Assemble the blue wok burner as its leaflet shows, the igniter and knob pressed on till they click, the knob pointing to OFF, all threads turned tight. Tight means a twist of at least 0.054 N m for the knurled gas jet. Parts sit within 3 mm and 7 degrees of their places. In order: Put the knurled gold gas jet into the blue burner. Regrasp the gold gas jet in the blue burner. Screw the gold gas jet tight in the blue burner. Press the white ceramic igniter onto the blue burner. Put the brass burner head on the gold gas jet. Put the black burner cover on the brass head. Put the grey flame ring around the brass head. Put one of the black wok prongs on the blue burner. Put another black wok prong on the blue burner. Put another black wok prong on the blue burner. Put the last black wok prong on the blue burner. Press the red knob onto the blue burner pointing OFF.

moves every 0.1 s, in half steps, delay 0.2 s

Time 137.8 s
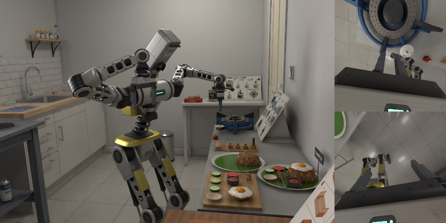C512 R474556568500600500435500424110e408529557 L587599744500600500488500401026e524530775

L529512380498452500500e599550469
L529512382498452500500
L529510382498452500500
L529512382500452500500
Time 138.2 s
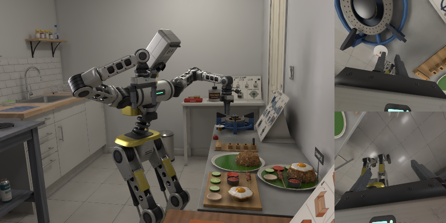C512 R474556568500600500435500424110e408529557 L594600719499600501522501402026e544537770

L529514382500452498500
L529512382498452498500
L529510382498452498500e567568396
L529512380500454500500e558552387
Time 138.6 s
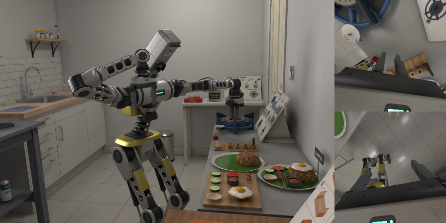C512 R474556568500600500435500424110e408529557 L601603690500600500559500419026e565555756

L527514380500454500500
L527512382500454498500
L527512382500454498500
L528514388500454498500
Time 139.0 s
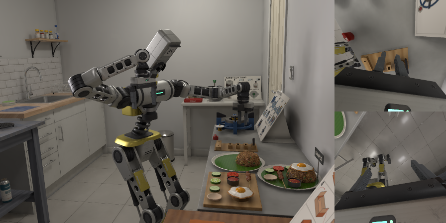C512 R474556568500600500435500424110e408529557 L608605664499600500584501445026e578568731

L527518396500458498500
L520532423498470498500
L511548455498482498500
L508560481
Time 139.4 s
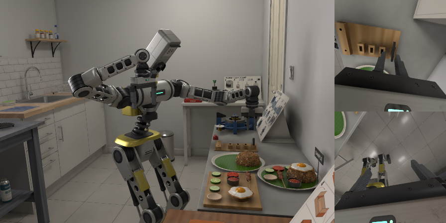C512 R474556568500600500435500424110e408529557 L613609640500600501597501475026e582571705

L503560494
L500546500
L500528502
L502516502
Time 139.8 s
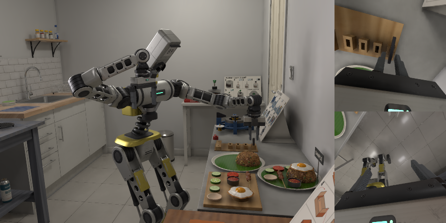C512 R474556568500600500435500424110e408529557 L615620636500600500598500480026e581575699

L502508502
L500504500
hold
L500502500
